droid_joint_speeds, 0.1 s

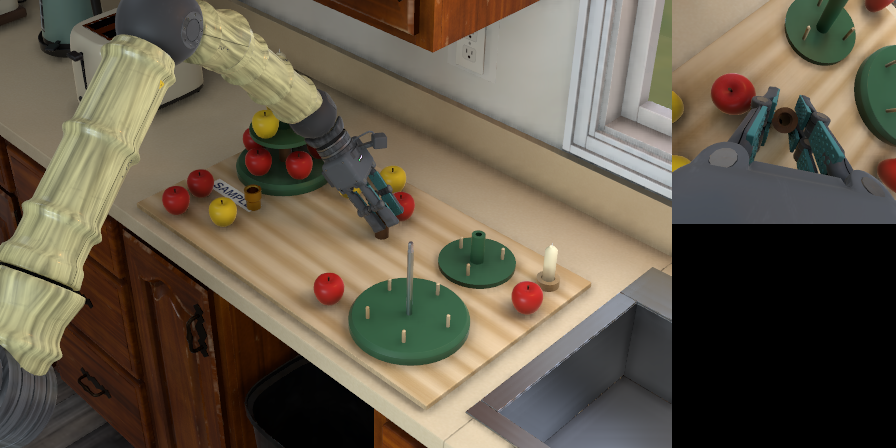R joints 129 -5 1 85 -46 -47 112, 890 -290 971, 15 -55 -82, -96 -27 0, 24. Torso joints 637. Camera -479 -1105 2112, 67 45 -59, 55 -84 -2

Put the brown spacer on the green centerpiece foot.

[0.14, 0.03, -0.01, 0.09, 0.02, -0.02, -0.06, 1.00, -0.007]
